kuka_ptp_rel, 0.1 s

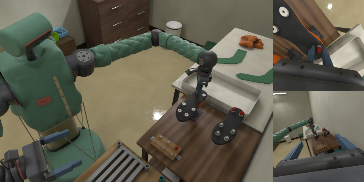R joints 52 35 -17 127 -80 60 -12, 621 -82 406, 17 98 -7, 98 -17 9, 110. L joints 67 87 -53 106 -88 104 -121, 612 659 170, 0 0 -100, -64 77 0, 24. Torso joints 493. Camera 969 -133 928, -54 48 -70, 66 75 1

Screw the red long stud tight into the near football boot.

L: PTP_REL {A1 -0.29, A2 0.00, A3 0.33, A4 0.07, A5 0.05, A6 0.04, A7 11.80}
